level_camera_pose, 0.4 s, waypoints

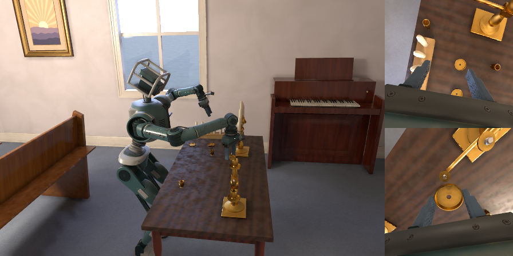R 187 717 1509, -1 100 -1, -64 -1 -77, 54. L 112 694 2224, 41 91 -8, -18 -1 -98, 73. Base. Camera 930, -1 34 94, 100 3 0
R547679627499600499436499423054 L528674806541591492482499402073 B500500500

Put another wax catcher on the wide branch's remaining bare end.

R547679627500600499436499423044
